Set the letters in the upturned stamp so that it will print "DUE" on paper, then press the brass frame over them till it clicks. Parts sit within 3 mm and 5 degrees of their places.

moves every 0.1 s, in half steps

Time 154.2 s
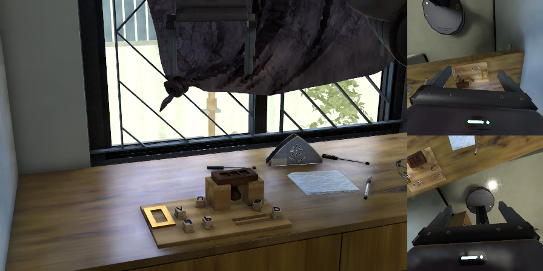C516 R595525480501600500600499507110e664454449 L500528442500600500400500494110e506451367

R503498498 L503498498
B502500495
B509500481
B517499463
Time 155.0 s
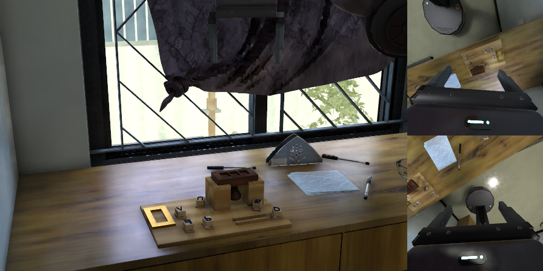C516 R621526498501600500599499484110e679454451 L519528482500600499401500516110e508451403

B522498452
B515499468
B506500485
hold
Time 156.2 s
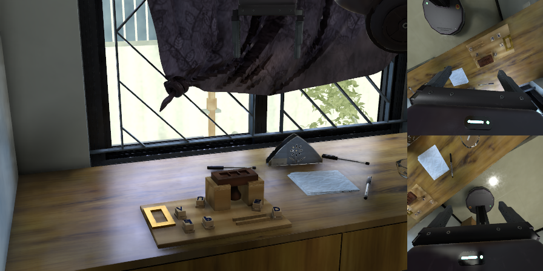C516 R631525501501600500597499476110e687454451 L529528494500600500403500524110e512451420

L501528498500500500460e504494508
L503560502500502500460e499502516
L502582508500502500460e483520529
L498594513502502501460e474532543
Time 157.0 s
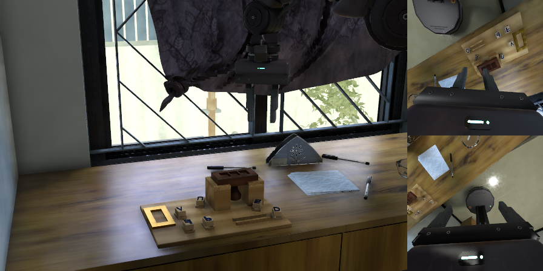C516 R631525501501600500597499476110e687454451 L528565500500600499403500526031e505461435

L501598510e481552550
L500600507503502499500e482560548
L501600506e483566544
L501600503e485574540
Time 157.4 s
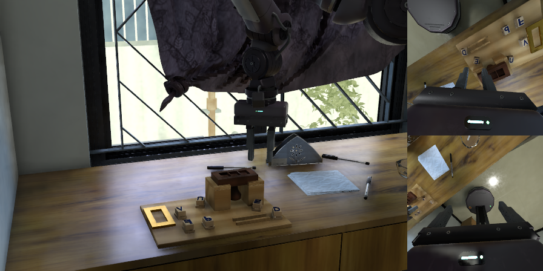C516 R631525501501600500597499476110e687454451 L528589502501600500404501527030e501474445

L499594502502502501500e486576532
L501582503e493570529
L499562502
L500542500
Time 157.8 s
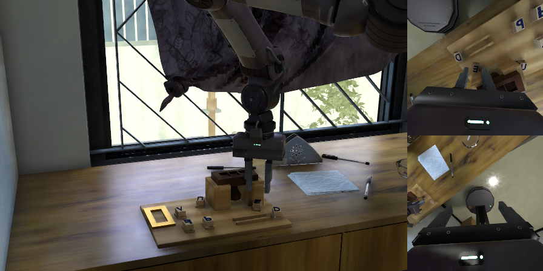C516 R631525501501600500597499476110e687454451 L527606503500600500404500528030e499488451

L503520499
L501504496
hold
hold
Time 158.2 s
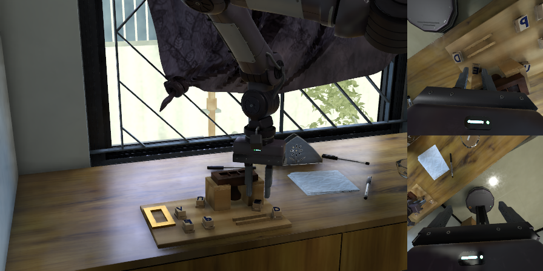C516 R631525501501600500597499476110e687454451 L527608503500600500404500528030e500490452

hold
hold
L502494497
hold
L501494496
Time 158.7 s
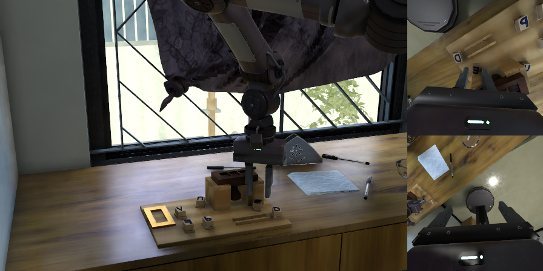C516 R631525501501600500597499476110e687454451 L527607503500600500404500528030e500490452

hold
hold
hold
L499514497500504500500
L497528498500508500500
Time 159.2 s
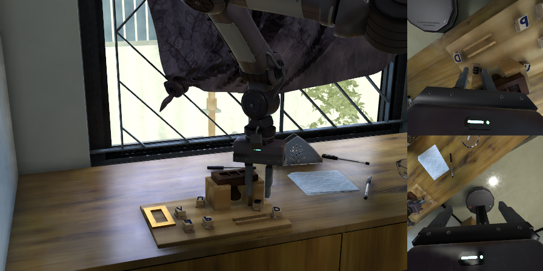C516 R631525501501600500597499476110e687454451 L527608503500600500404500528030e500490453

L497528498
L498522499
L502512497
L502500497
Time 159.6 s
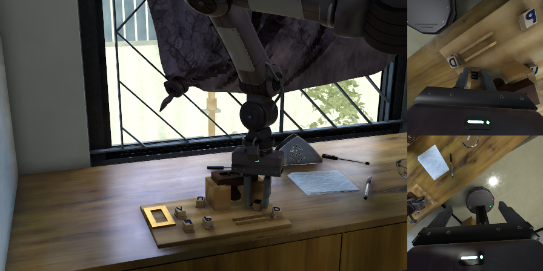C516 R631525501501600500597499476110e687454451 L527614503500600500405500531030e502491457

hold
hold
L501498496500500500469
hold
hold
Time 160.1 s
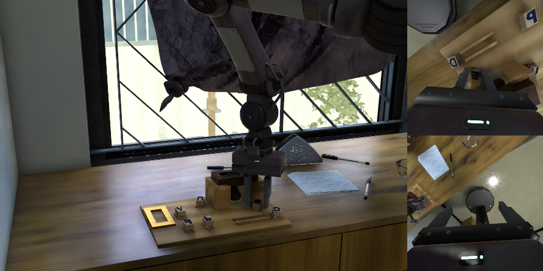C516 R631525501501600500597499476110e687454451 L527614503500600500405500531030e502491457

hold
hold
hold
hold
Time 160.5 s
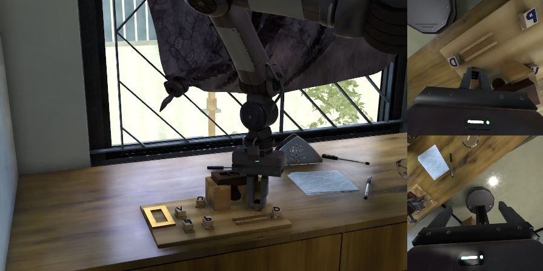C516 R631525501501600500597499476110e687454451 L527614503500600500405500531016e502491457

hold
L499494497499504502500
L501476496499526504500
L503456492499550504500
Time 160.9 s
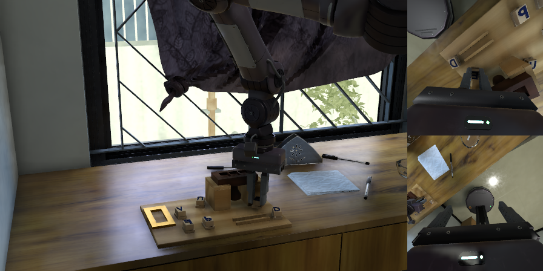C516 R631525501501600500597499476110e687454451 L527611503499600500410499544016e502489456

L502438489500572507500e503456488
L501428488502586508500e512436489
L497424493502590508500e523424491
L496424499502590508500e528422490
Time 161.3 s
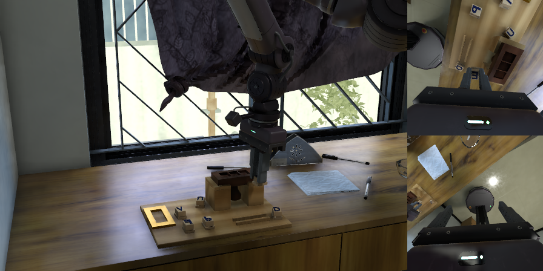C516 R631525501501600500597499476110e687454451 L526595502493600504456494590016e504476453

L491428506504590508500e528424480
L483430510506592506500e527428470
L476432515506592506500e526436465
L468440519508590506500e525448466
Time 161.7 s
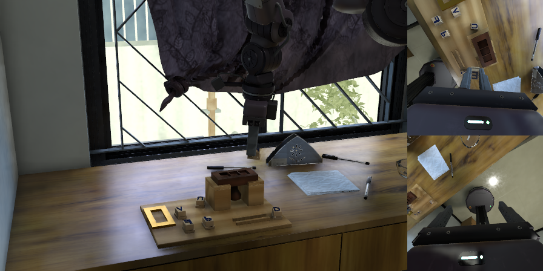C516 R631525501501600500597499476110e687454451 L522580505494599513525489596016e510459446

L458456527511592502500e518464476
L450474531509590501500e511482491
L451504530507586500500e498508513
L458532527508580498500e490528529
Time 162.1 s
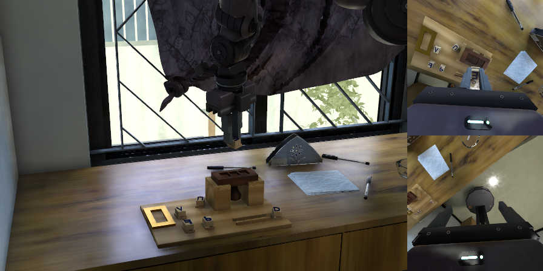C516 R631525501501600500597499476110e687454451 L511578512505598519579484559016e513455443

L472548517507568497500
L486552507506554499500
L494542501506532499500
L499528497
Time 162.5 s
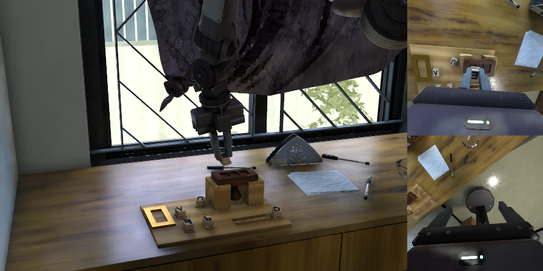C516 R631525501501600500597499476110e687454451 L508589514514597520594481528016e510462449

L502514497
hold
hold
hold
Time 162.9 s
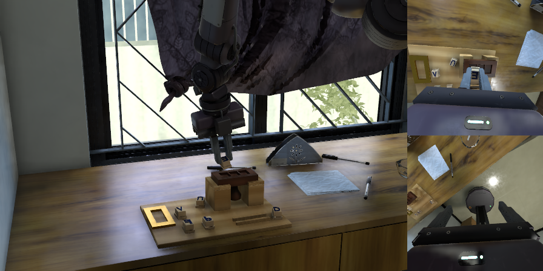C516 R631525501501600500597499476110e687454451 L508590515514597520594481529016e509464450

hold
hold
L503498495
hold
hold
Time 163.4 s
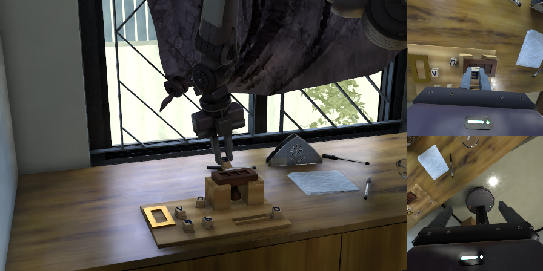C516 R631525501501600500597499476110e687454451 L508590514514597520594481529016e509464450

hold
L500510500
L500524500
L501522498
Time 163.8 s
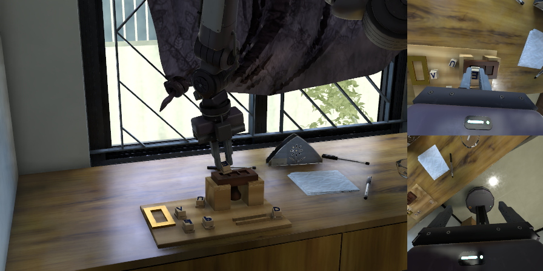C516 R631525501501600500597499476110e687454451 L508593515514597520594481529016e508466451

L501512498
L498504496
L496500495
L500498493
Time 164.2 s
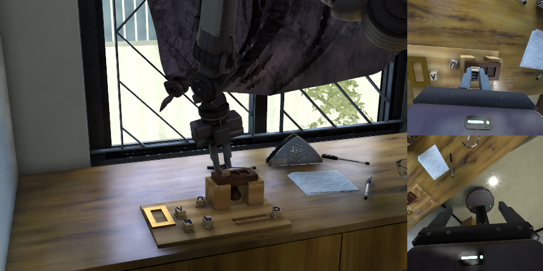C516 R631525501501600500597499476110e687454451 L507595515514597520594481529016e507468451

L501498491498500503500
L502500494489500509500
L503504499478500514500
L503508499474500517500
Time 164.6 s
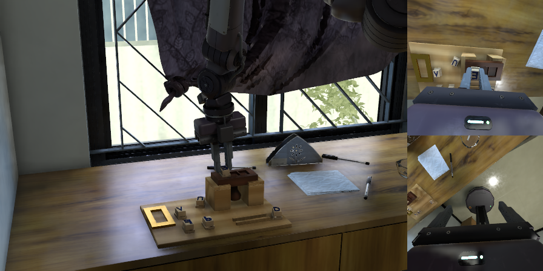C516 R631525501501600500597499476110e687454451 L508596514506599509595492530016e510468456

L504510501477500516500
L504506501486500510500
hold
hold
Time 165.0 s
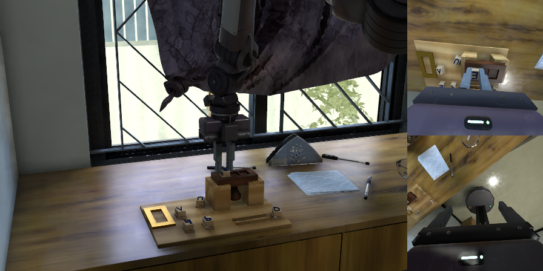C516 R631525501501600500597499476110e687454451 L508597515499600500595501531016e515469464

hold
L502500497500500500519
hold
hold
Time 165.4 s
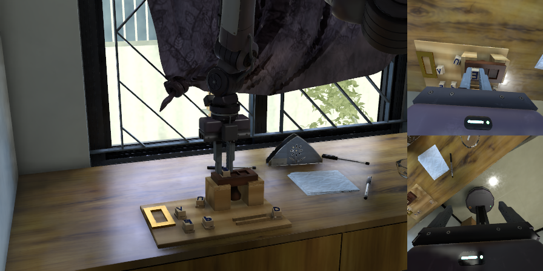C516 R631525501501600500597499476110e687454451 L508597515499600500595501531016e515469464

hold
hold
hold
L502492497500504500500
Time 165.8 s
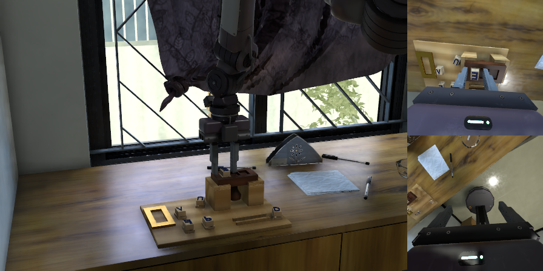C516 R631525501501600500597499476110e687454451 L508598515499600500595501530035e515469464

L511474491500526500500
L525458481500552500500
L548460465500574500500
L567472451500590500500e511466481
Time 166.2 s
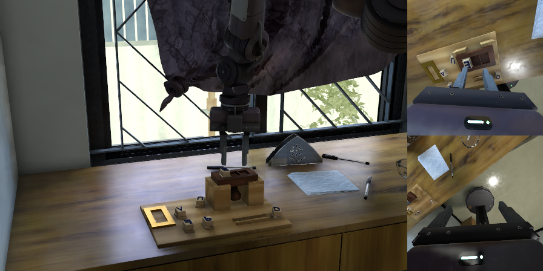C516 R631525501501600500597499476110e687454451 L516591509499600500599501485035e519461462

L574492446500594500500e490490476
L574512446498594499500e493502493
L566532448498594499500e498514513
L561546456498594499500e500526529
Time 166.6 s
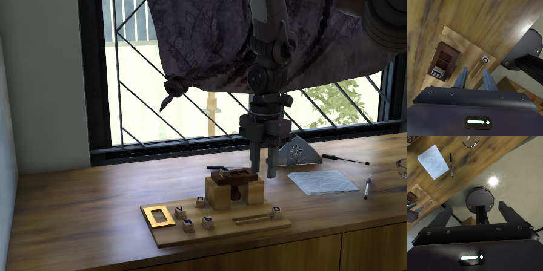C516 R631525501501600500597499476110e687454451 L531595498499600500564500423035e518460459

L547560466500588500500e508536546
L532564478500582500500e516538554
L516554487501570498500e516536544
L507538493501556498500e497536522
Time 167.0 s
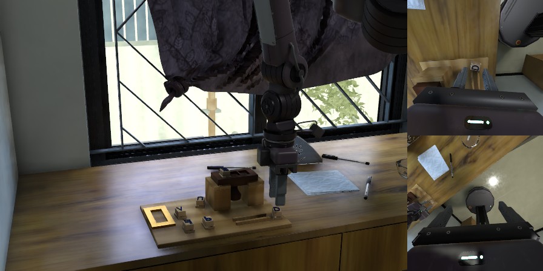C516 R631525501501600500597499476110e687454451 L537608494500600500510500401035e521467469

L503516495500532500500e489524505
L499502497500510500500
hold
hold
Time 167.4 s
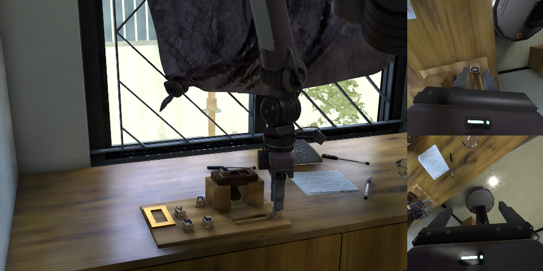C516 R631525501501600500597499476110e687454451 L537609494500600500501500400035e519470470

L501508498
L501520498500498500500
L501520498
L501514498
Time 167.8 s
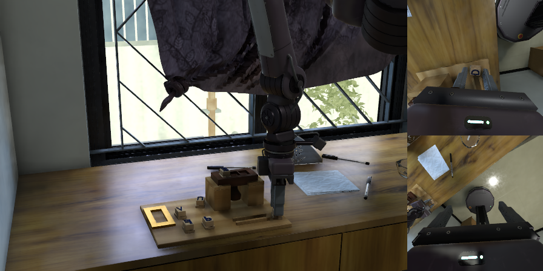C516 R631525501501600500597499476110e687454451 L537613494500600500502500400035e519473471

L501506496
hold
L502498497
hold
L501498498500500500464
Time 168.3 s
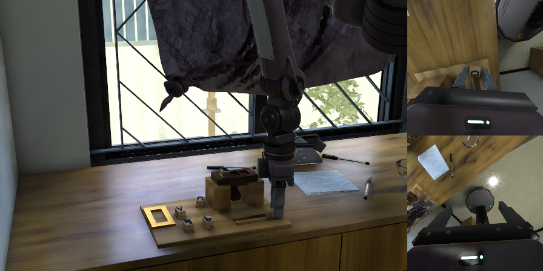C516 R631525501501600500597499476110e687454451 L537614494500600500502500400035e519474472

hold
hold
hold
hold
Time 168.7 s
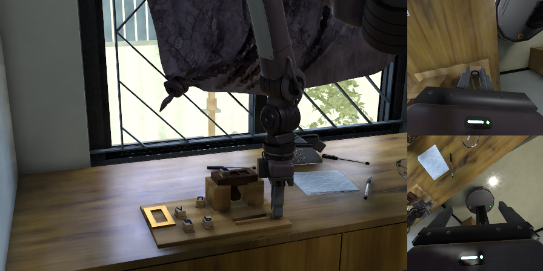C516 R631525501501600500597499476110e687454451 L537614494500600500502500400023e519474472

hold
L501496498500496500500
L501488498499472502500
L499476497498446503500
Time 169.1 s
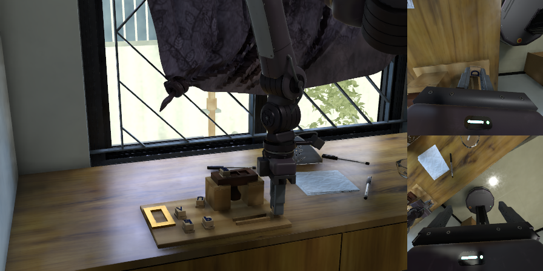C516 R631525501501600500597499476110e687454451 L537612494499600499517499401022e518474471

L498468499496424502500
L496464502493410503500
L493462507493404503500
L490462508493402503500
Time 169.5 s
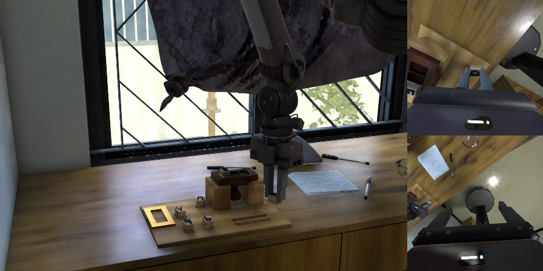C516 R631525501501600500597499476110e687454451 L536606495500600495570496428022e512473464

L491464511493402500500
L489466512494404498500
L488470514494404498500
L486472517494404498500e476518472
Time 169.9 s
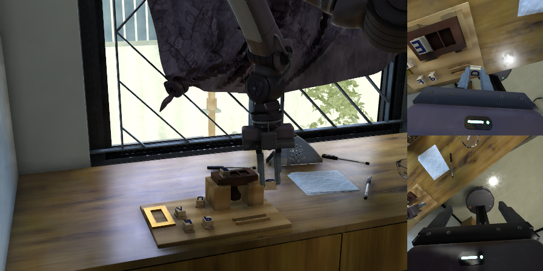C516 R631525501501600500597499476110e687454451 L533598499508599492600493505022e505476456

L485472519495402497500e477520470
L486472522496402495500e474524463
L484476523497404493500e477524466
L482478524500404493500e484518470
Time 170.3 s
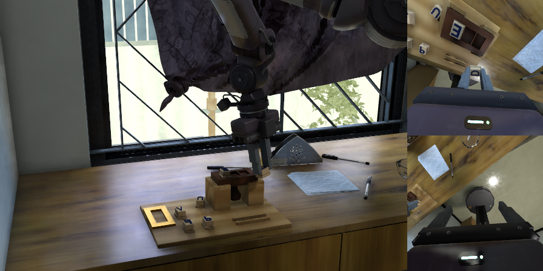C516 R631525501501600500597499476110e687454451 L529593505517599498569490572022e500481447

L481480525502404494500e487508469
L479482527502404494500e491506474
L478484529502408494500e493506481
L478486529502416497500e494506487
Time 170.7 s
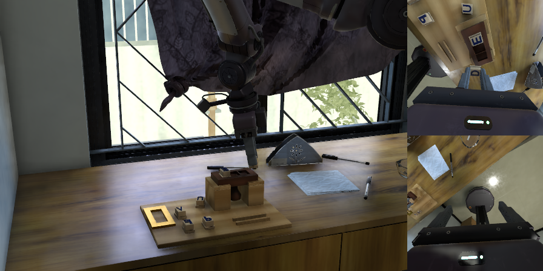C516 R631525501501600500597499476110e687454451 L524589512518598512504487599022e497481441

L477492528504428498500
L479500524504442498500
L486506514501466498500
L494508506
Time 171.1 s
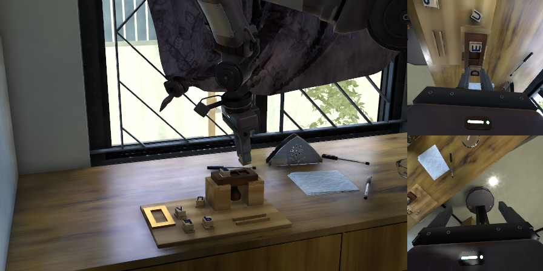C516 R631525501501600500597499476110e687454451 L520590517514597519469486594022e496483440

L500504500
hold
hold
hold
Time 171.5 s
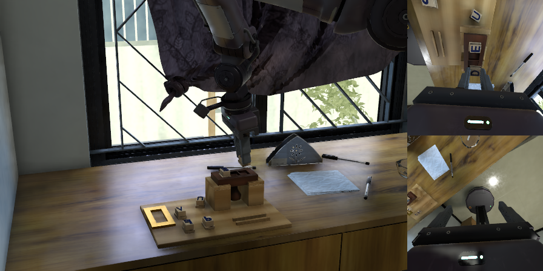C516 R631525501501600500597499476110e687454451 L520591517514597519469486594022e496484440

L501512496503500499500
L501524496
L502522494
L501512496
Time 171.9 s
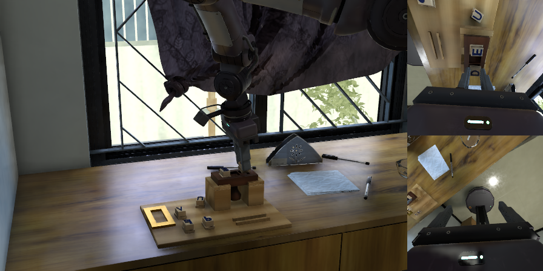C516 R631525501501600500597499476110e687454451 L520595517514597520469485594022e496486440

L498504496
L497500493
L498498492
L503498492499500502500
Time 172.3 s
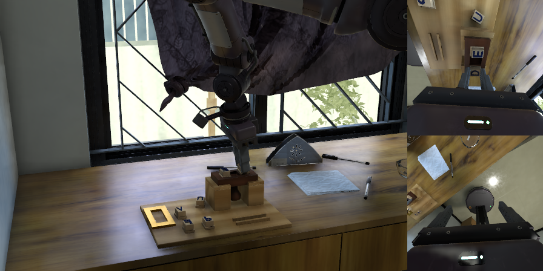C516 R631525501501600500597499476110e687454451 L519596516514597520469485594022e496486440

L505500496487500508500
L503504499479498513500
L498504499481498514500
L499506497486500510500
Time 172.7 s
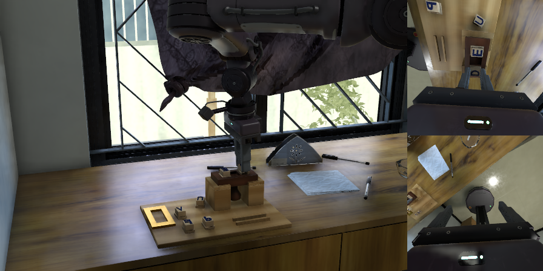C516 R631525501501600500597499476110e687454451 L520596517505600508469494595022e495502443

L503508495488500507500e512582518
L503510495488500507500e516548530
L504506498491502506500e514524529
hold
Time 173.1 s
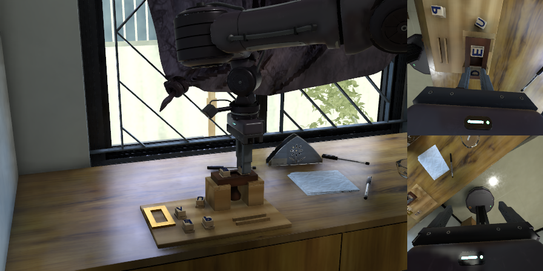C516 R631525501501600500597499476110e687454451 L520597517500600500470500595022e498513448

hold
L502498497500500500500
hold
hold
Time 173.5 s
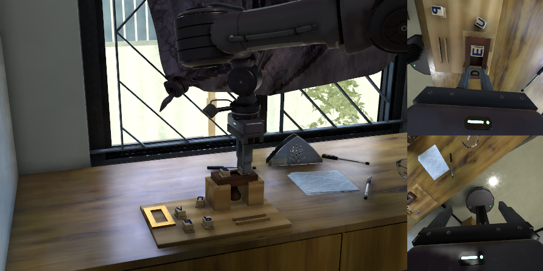C516 R631525501501600500597499476110e687454451 L520597517500600500470500595022e498513448

L501498498500500500513
hold
hold
hold
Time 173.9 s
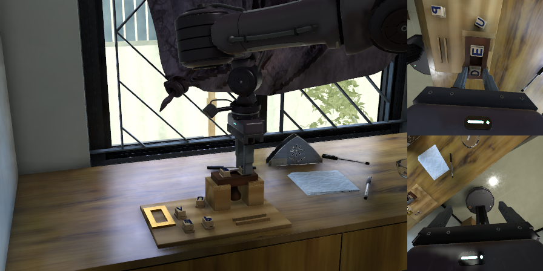C516 R631525501501600500597499476110e687454451 L520597517500600500470500595035e498514449

L493490496500502500500
L478474490500508500500
L455466484502514501500
L432476476502520501500
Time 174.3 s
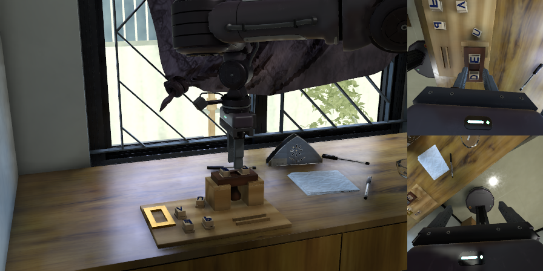C516 R631525501501600500597499476110e687453451 L515593516500600500476500597035e496508446

L417494473500524500500
L414516474500524500500
L426540477500522500500
L451562484500522500500
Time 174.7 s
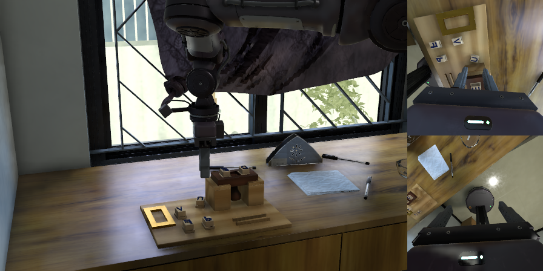C516 R631525501501600500597499476110e687454451 L495599510500600500496500600035e495499442

L473568489500522500500
L493552496502518501500
L503532495502512501500
L505512496
